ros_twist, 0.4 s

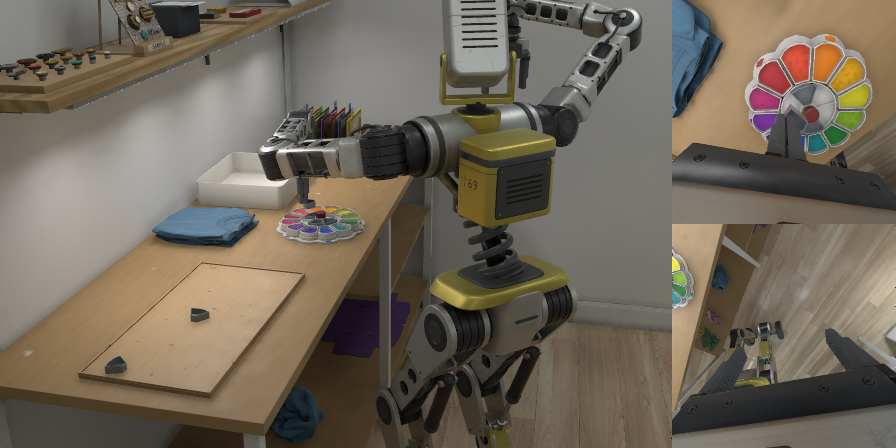R 341 -318 1154, 0 0 -100, 0 -100 0, 110. L 558 165 871, 0 0 -100, -29 -96 0, 1. Base. Camera -1305 1032 1588, 83 -43 -36, -47 -88 -2

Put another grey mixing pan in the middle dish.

right_twist: {linear: {x: 0.000, y: 0.000, z: 0.000}, angular: {x: 0.00, y: 0.00, z: 0.00}}
right_gripper: {position: 0.110}
left_twist: {linear: {x: 0.003, y: -0.004, z: -0.026}, angular: {x: 0.00, y: 0.00, z: 0.00}}
left_gripper: {position: 0.000}
cmd_vel: {linear: {x: 0.000, y: 0.000}, angular: {z: 0.000}}
